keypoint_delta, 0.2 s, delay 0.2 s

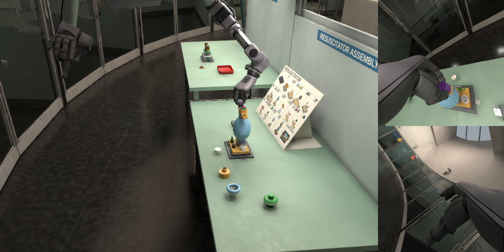R -396 306 1039, -1 65 -76, 40 -69 -60, 96, tips 15 -12 123, 26 105 124, 5 106 125, -16 106 122, -40 102 103. L 246 666 1569, 0 100 -1, 83 0 56, 20, tips 15 -27 124, 22 -63 125, 5 -62 124, -12 -43 56, -28 -40 51. Base. Camera 916, -1 45 89, 100 2 0

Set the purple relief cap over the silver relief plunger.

R500500500t500500500 L501501500490499474509499529t501481495i499509497m500506498r500500500l500500500 B500500500
